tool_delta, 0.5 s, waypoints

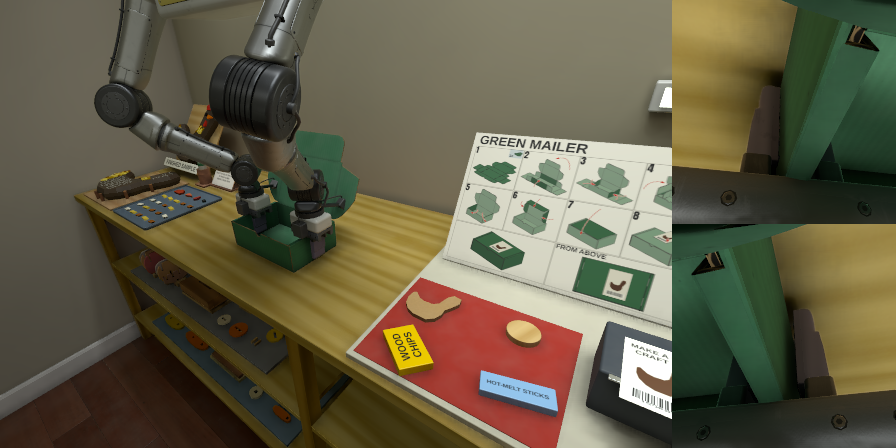R -88 453 754, 0 100 0, 75 0 -66, 17. L -261 453 906, 0 100 0, 75 0 -66, 10. Base. Camera 478, -3 45 89, 100 7 0

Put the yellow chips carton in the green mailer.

R500508445500500497520 L497496442500500504529 B500500500
